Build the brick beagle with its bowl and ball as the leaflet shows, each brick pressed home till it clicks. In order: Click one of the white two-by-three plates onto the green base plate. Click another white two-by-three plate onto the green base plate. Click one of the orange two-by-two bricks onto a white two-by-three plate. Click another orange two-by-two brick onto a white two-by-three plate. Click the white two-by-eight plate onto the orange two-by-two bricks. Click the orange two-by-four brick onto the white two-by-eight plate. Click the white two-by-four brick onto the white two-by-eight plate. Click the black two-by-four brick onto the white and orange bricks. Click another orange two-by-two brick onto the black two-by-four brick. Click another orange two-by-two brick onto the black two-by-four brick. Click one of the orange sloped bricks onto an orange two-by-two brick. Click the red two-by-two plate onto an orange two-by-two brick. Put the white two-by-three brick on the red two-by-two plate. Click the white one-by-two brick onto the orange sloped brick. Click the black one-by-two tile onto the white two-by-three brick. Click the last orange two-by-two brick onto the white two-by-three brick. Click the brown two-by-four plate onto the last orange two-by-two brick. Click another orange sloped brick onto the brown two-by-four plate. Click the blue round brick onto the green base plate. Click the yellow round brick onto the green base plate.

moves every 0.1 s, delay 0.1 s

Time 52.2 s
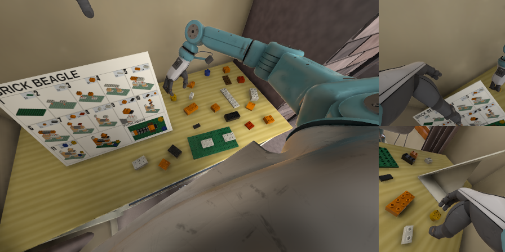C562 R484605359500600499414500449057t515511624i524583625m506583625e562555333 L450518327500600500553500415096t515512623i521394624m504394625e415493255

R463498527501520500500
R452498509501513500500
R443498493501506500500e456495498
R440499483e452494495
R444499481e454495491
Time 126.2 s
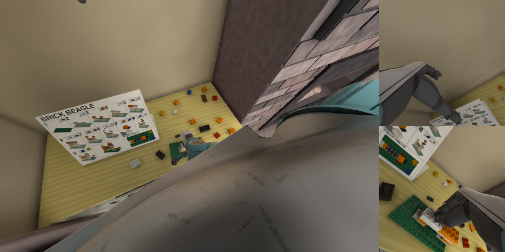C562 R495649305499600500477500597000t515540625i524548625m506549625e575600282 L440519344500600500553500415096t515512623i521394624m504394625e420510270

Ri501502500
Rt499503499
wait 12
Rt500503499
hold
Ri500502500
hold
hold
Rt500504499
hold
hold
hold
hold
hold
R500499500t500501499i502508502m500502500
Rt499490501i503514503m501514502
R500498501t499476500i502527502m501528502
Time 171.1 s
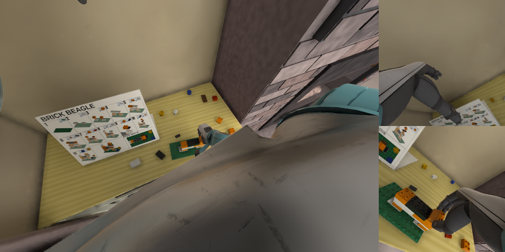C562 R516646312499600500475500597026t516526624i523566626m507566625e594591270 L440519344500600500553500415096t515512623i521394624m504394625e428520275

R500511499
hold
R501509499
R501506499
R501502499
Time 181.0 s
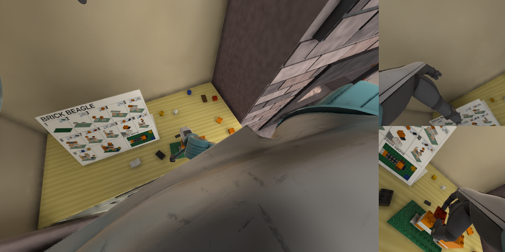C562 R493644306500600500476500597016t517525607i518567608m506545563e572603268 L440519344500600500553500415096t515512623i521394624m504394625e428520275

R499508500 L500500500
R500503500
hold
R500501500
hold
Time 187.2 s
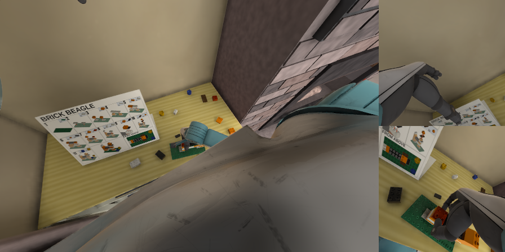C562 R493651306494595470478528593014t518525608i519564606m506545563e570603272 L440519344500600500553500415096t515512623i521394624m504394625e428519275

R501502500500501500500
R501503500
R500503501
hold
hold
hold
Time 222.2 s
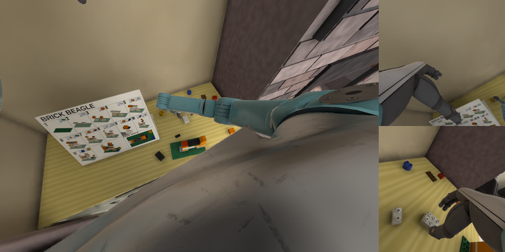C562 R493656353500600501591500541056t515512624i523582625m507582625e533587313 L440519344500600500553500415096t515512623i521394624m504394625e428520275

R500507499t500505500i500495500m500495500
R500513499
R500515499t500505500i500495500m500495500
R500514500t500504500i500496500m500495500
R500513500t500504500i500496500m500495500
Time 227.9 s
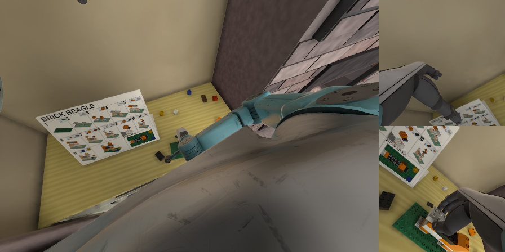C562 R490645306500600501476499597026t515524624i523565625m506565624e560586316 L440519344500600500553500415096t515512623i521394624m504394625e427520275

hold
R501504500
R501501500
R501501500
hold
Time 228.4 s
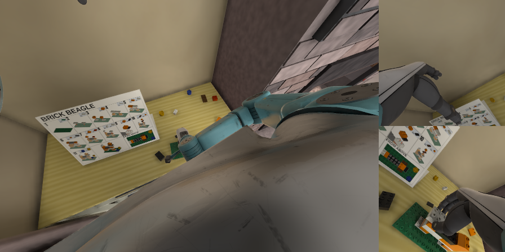C562 R490644306500600500476500597026t515524624i523565625m506565625e560586316 L440519344500600500553500415096t515512623i521394624m504394625e427520275

hold
Rt503531489i498484495m500486494
Rt503533488i498483494m500485493
R501504500t504534487i498482494m500484493
R500507500
R500509500
R500511500
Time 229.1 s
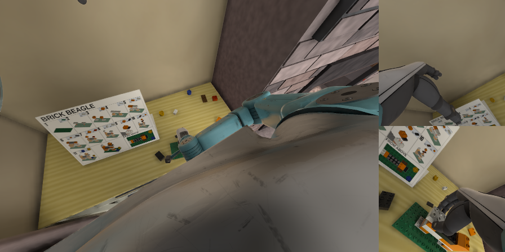C562 R490645306500600501477499597025t515524624i524565625m507565624e560586316 L440519344500600500553500415096t515512623i521394624m504394625e427520275

hold
R501510499
R501505499
R501501499
R500501499
hold
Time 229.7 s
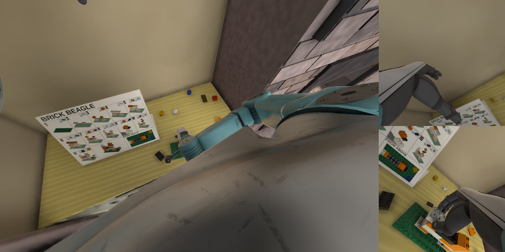C562 R491644306500600500477500597025t516524624i524565625m507565624e561586316 L440519344500600500553500415096t515512623i521394624m504394625e428520275

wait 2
R500501500t502527492i498487496m498488496
R500500500t501509498i499496499m499496499
R500499500t500499500i500501500m501500500
R500498500t500499500i500501500m501501500
R500493500t500499500i500502500m501502500
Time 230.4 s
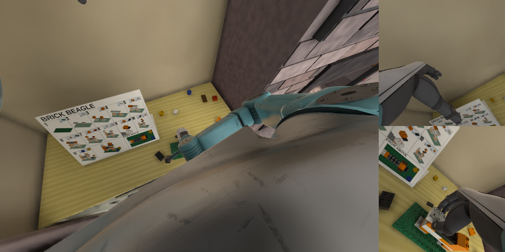C562 R491644306500600500476500597029t515522624i524566626m507566625e561586316 L440519344500600500553500415096t515512623i521394624m504394625e428520275

R500487501500499500500t500499500i500502500m500502500e499495506
R499480504500498500500t500496500i500507500m500506500e500491510
R498477510500495500500i500507500m499506500e502488512
R494485523500489500500t500498500m499505500e509481517
R491497536500484500500m499503500e514475519
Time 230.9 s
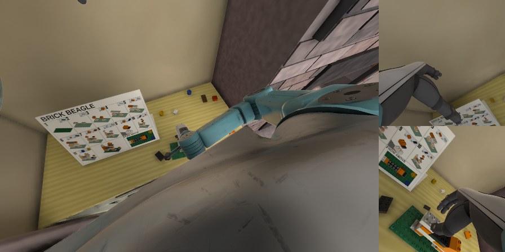C562 R490636308500600500473500596038t515519624i524572626m507571625e561583319 L440519344500600500553500415096t515512623i521394624m504394625e428520275

R489506545500480500500e516472518
R488512548500478500500e514474516
R488516549499478500500e510478513
R488518550499478500500e504481511
R488518550500477501500e497483511
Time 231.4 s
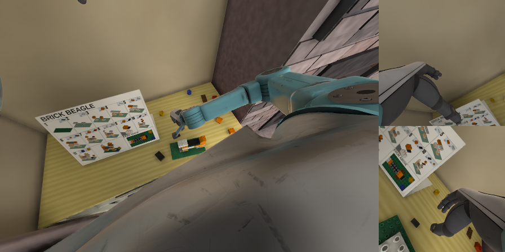C562 R484640331501600500440501580041t515519624i524574626m506574625e567570328 L440519344500600500553500415096t515512623i521394624m504394625e428520275

R489519548500477501500e489485511
R489519547500478501500e480485512
R489517545500480501500
R490513536500484500500
R492511526500487500500
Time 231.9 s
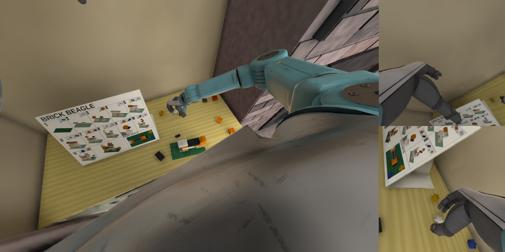C562 R478650356501600499413501550041t515519624i524574626m506574625e559561335 L440519344500600500553500415096t515512623i521394624m504394625e427520275

R494511517499490501500
R496512512499494501500
R498508513501497500500
R500504510
hold
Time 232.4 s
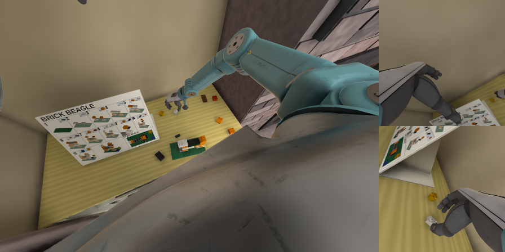C562 R475655366500600500406500535041t515519624i524574626m506574625e536550338 L440519344500600500553500415096t515512623i521394624m504394625e428520275

R502503500
hold
R500502499500500500500
hold
hold
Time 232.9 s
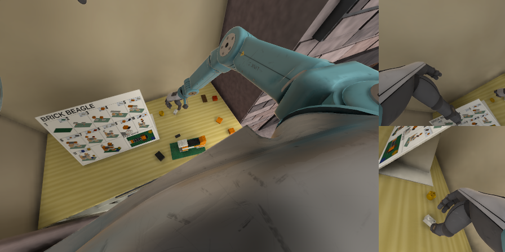C562 R475656367500600500406500535041t515519624i524574626m506574625e533550338 L440519344500600500553500415096t515512623i521394624m504394625e428520275

hold
R501506499t500504500i500495500m500497500e502508499
R501512499500501500500t500505500i500494500m500495500e501514496
R501515500t500505500i500494500e498516494
R499515500t500504500i500494500m500495500e495515494
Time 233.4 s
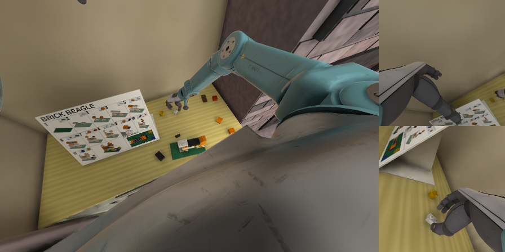C562 R476659367500600500407500536035t515521624i524571626m506572625e534553337 L440519344500600500553500415096t515512623i521394624m504394625e428520275

R500513500t500503500i500494500m500495500
R500510500t500503500i500494500
R500506500t500503500i500494499m500495500
R500504500t500504500i500494499m500495500
Rt499504500i500495500
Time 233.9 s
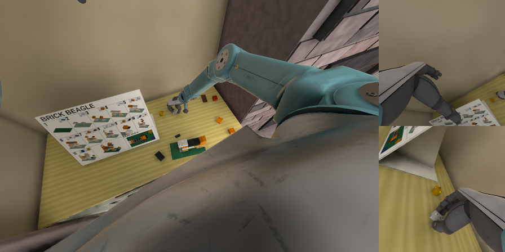C562 R476664367500600500407500536022t516526624i524562626m506565625e531558334 L440519344500600500553500415096t515512623i521394624m504394625e428519275

Rt499504500i500496500m500495500
Rt500504500i500496500m500495500
Rt500499500i500499500m500495500
Rt500501500m500500499
Rt501512497i499495498m500496498
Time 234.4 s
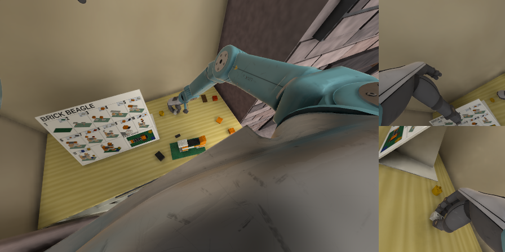C562 R476665367500600500407500536013t515529625i524557626m506558626e531559334 L440519344500600500553500415096t515512623i521394624m504394625e428519275

Rt502524492i498490496m499492496
R500496500t503529488i497487494m499488494
R501490499t503527489i497486494
R506486493500498500500i497485494m499487494
R511485485500495500500
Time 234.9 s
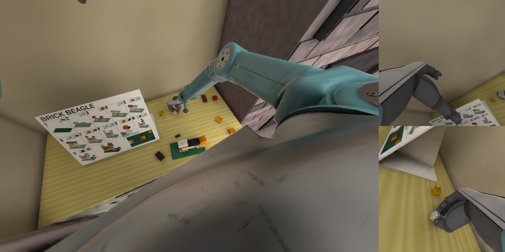C562 R476663367500600500407500536010t515533624i524557625m506558625e533557335 L440519344500600500553500415096t515512623i521394624m504394625e428519275

R518489476500493500500
R522495470500491500500
R521499473500491500500e531500499
R517502477499493500500
R511505484499495500500
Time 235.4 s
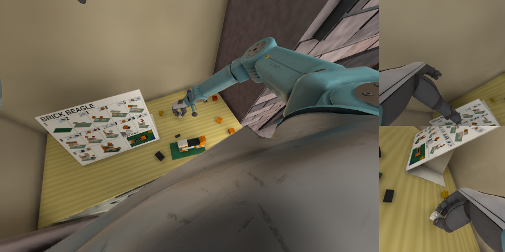C562 R485658355500600501403500523010t515532624i524556625m506558625e554557337 L440519344500600500553500415096t515512623i521394624m504394625e427520275

R506506491
R503503497
R501501499
R500500500500499500500
hold
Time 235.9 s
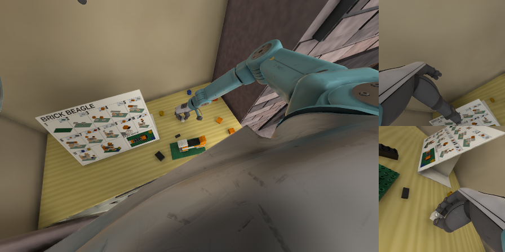C562 R488660350500600500402500519010t515532624i524556625m506558625e557558336 L440519344500600500553500415096t515512623i521394624m504394625e427520275

hold
hold
hold
Re505505498
hold
Re508508496
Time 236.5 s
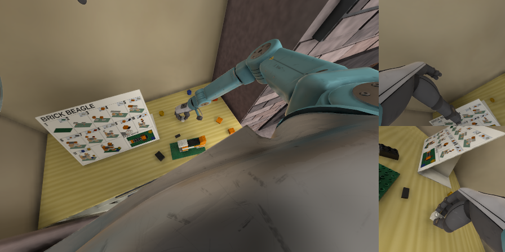C562 R488660350500600500402500518010t515532624i524556625m506558625e558558336 L440519344500600500553500415096t515512623i521394624m504394625e428520275

R500500500e510511494
Re511513492
Re512514491
Re512516489
Re512518488
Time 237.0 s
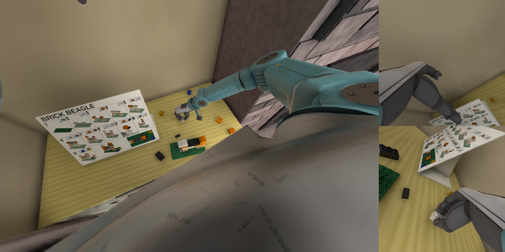C562 R488660350500600500402500518010t515532624i524556625m506558625e563564333 L440519344500600500553500415096t515512623i521394624m504394625e428520275

Re511518486
R500500500e510519485
Re508518486
hold
hold
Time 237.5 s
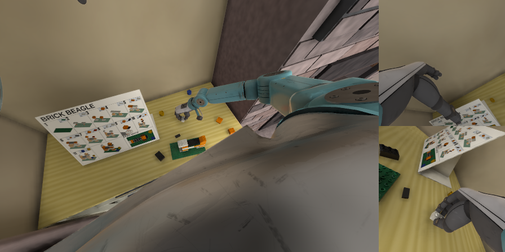C562 R488660350500600500402500518010t515532624i524556625m506558625e568573326 L440519344500600500553500415096t515512623i521394624m504394625e427520275

hold
hold
R503496497500499500500
R507490492500498500500
R513483482500495500500
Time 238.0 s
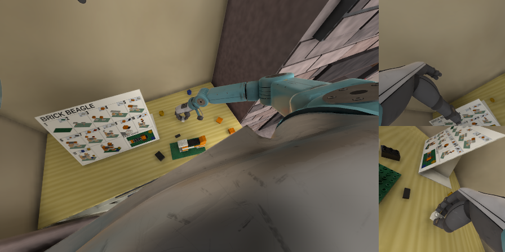C562 R489659349500600500402500517010t515532624i524556625m506558625e569573325 L440519344500600500553500415096t515512623i521394624m504394625e428519275

R520478473500492500500
R525474467500490500500
R527472464499488500500
R528472462499488500500
R529472461499488500500
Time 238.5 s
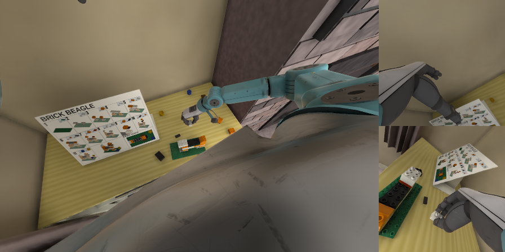C562 R503644332500600501400500498010t515532624i524556625m506558625e589562323 L440519344500600500553500415096t515512623i521394624m504394625e428519275

R529473461499488500500
R528475463499488500500
R525483467499489500500
R520492473499491500500
R512503484
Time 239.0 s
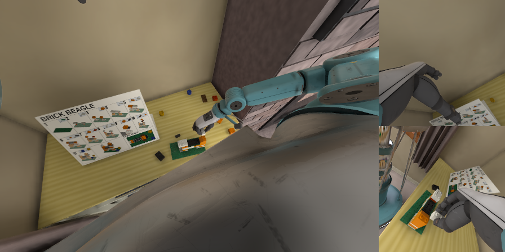C562 R516634315500600500402500480010t515532624i524556625m506558625e600551318 L440519344500600500553500415096t515512623i521394624m504394625e428519275

R505511493500498500500
R501511498
R500506500
R500502500
hold
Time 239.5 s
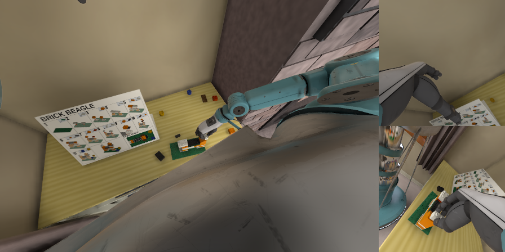C562 R518637312500600500403500477010t515532624i524556625m506558625e602551317 L440519344500600500553500415096t515512623i521394624m504394625e428519275

hold
Ri496484493
hold
hold
R499501500499504501500
R499502500498508502500
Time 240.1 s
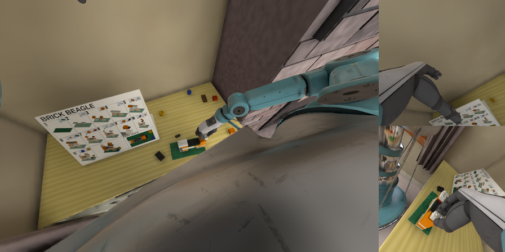C562 R518637312499600500403499477010t515532624i522557625m506558625e602551317 L440519344500600500553500415096t515512623i521394624m504394625e428519275

R500503500499507502500
R501504499499504501500
R500504500
R498503501
R497503501
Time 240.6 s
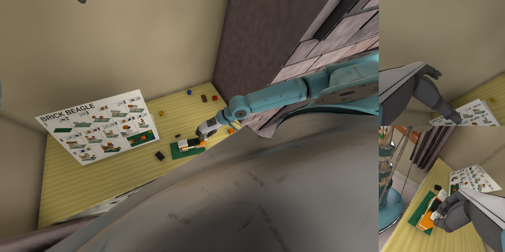C562 R518639311497600498401497486010t515532624i522557625m506558625e602552316 L440519344500600500553500415096t515512623i521394624m504394625e428519275

R498502501
R500502500t502526490
R501501499
hold
R501501501500501500500
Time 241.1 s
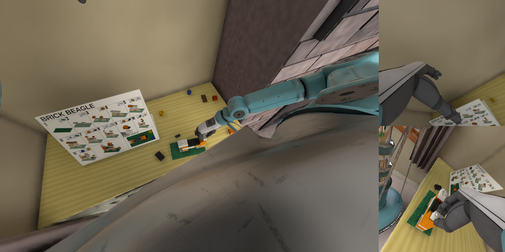C562 R517640312497600498401497486010t514532624i522556625m506558625e602553316 L440519344500600500553500415096t515512623i521394624m504394625e428519275

R500503501
R500506501
R500507500
R500507500
hold
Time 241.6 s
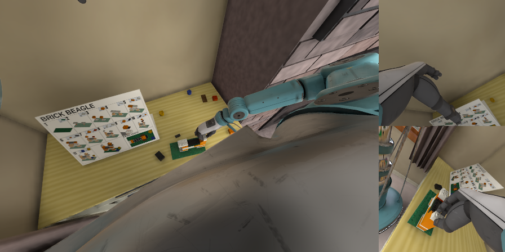C562 R517641312497600498401497487010t514532624i522556625m506558625e601554316 L440519344500600500553500415096t515512623i521394624m504394625e428519275

hold
R501503501
R501501501
R500501501
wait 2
R500500500t501514496i500492497m500494497
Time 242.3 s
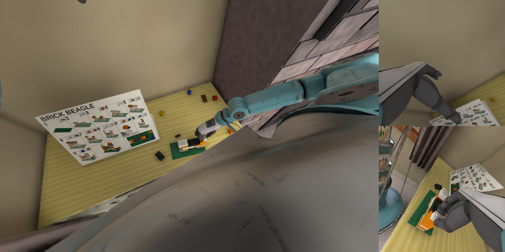C562 R517641312497600498401497487010t514532624i522556625m506558625e601554316 L440519344500600500553500415096t515512623i521394624m504394625e428519275

Rt500499500i500499500m500499500
R500499501i500501500m500501500
R500498500t500499500i499502500m500502500
R500496500t500499500i499502500m500502500
R500492500t500498500i499503500m500503500
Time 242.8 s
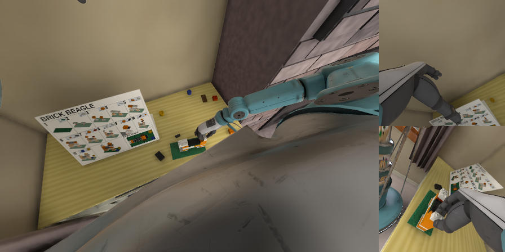C562 R517640312497600498401497487015t513529624i522558625m506560625e602553316 L440519344500600500553500415096t515512623i521394624m504394625e428519275

R500487500501500500500t501492500i500510500m500508500
R500485500501500498500t501488500i501515500m500514500
R499488500501499498500t501488500i502516500m500515500
R499492500501500498500t501493500
R500496500i501506500
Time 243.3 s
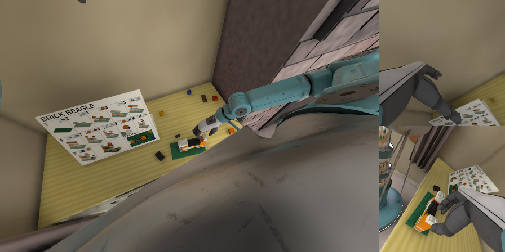C562 R517634312499600500401499486042t514517624i523574626m506575625e603550316 L440519344500600500553500415096t515512623i521394624m504394625e428519275

hold
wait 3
Rt500497501i499504501m500496498
Rt500489501i497513501m499480487
Rt500479500i495520500m499472472
Rt500477498i494520498m500472458
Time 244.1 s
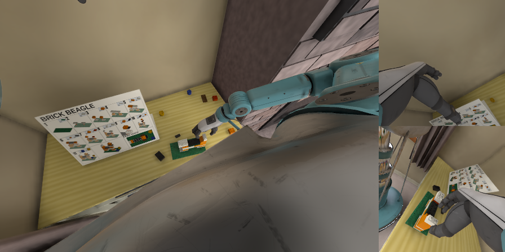C562 R517633312500600500401500487051t515509625i522586627m505565618e603550316 L440519344500600500553500415096t515512623i521394624m504394625e428519275

Rt500482497i494516497m501485464
Ri498509498m501494481
Ri498504499m501499491
hold
hold
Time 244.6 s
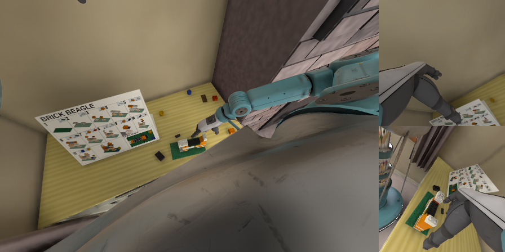C562 R517634312500600500401500487071t515488623i516606624m506543577e603550316 L440519344500600500553500415096t515512623i521394624m504394625e428519275

hold
hold
R494501502500498500500t500508502i500498501
R487503505500496500500t500514502i500493502
R475506509500494500500t501516500i500489502
R465511513500491500500t500513495i500488501
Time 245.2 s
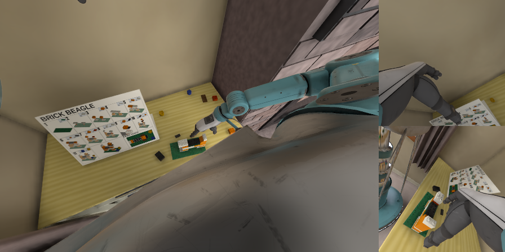C562 R514634313500600500401500484064t515494624i515603625m506543575e601552318 L440519344500600500553500415096t515512623i521394624m504394625e428519275

R461520515500490500500t500511489i500493499
R461529515500490500500t501511484i500497498
R462535515501490500500t500506490i500495491e453526512
R463538514501491500500t500504492i500490483e451525509
R466536513501492500500t499501498i500490486
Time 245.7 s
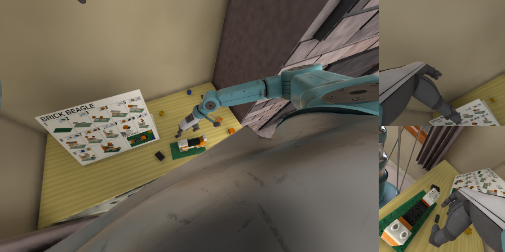C562 R495647320500600500406500467037t516514610i515588624m506543575e580567325 L440519344500600500553500415096t515512623i521394624m504394625e428519275

R472533511500493500500t500506497i500498503m500500499
R481525508501495501500t500501499i499502501
R490519504501497500500t500502500i500498497
R496511503t501506500i502489492m500500498
R499505501t500499500i500501498m500500501
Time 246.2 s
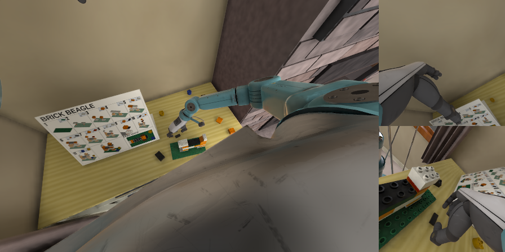C562 R482662325500600500410500456029t516517607i515580614m506543574e561577325 L440519344500600500553500415096t515512623i521394624m504394625e428519275

R500502501t501499499i500503500m500500501
Rt500496500i500504497
hold
hold
Rt500499500
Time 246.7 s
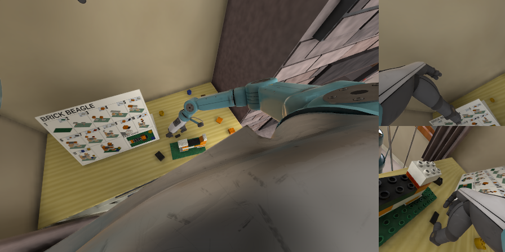C562 R481664325500600500410500456029t516517607i516578608m506543574e560578324 L440519344500600500553500415096t515512623i521394624m504394625e428519275

hold
R500502500t500502499i500497500
R500509500500499500500t500504499i500498500
R499515500t500502500i500498500
R499515500500499500500
R499512500t500499500
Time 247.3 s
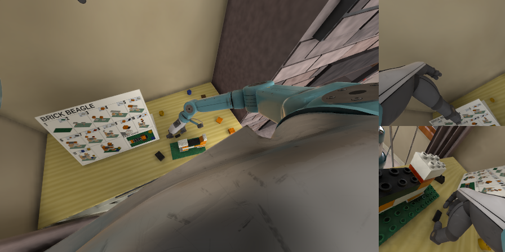C562 R481668325500600500411500455026t516519606i516576608m506543574e558580323 L440519344500600500553500415096t515512623i521394624m504394625e428519275

R499509500
R500506500
R500503500
R501503500500500500500
hold
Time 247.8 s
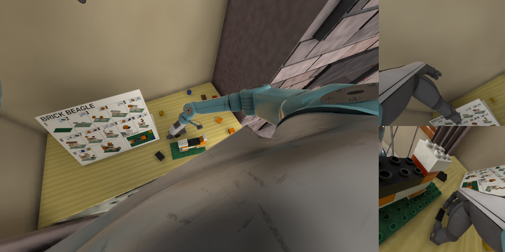C562 R480671325500600500411500455026t516518606i516575607m506543574e556582321 L440519344500600500553500415096t515512623i521394624m504394625e428519275

hold
Rt500502500i500498501
R501502500t501505500i501496501
hold
Ri500496501
Ri500496501
Ri500496500
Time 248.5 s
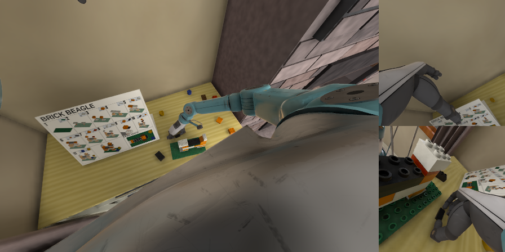C562 R480671325500600500411500455020t517523606i517572607m506543574e556582321 L440519344500600500553500415096t515512623i521394624m504394625e428519275

Rt499496500i500495500
hold
Ri500496501
Ri501496501
Ri500496501
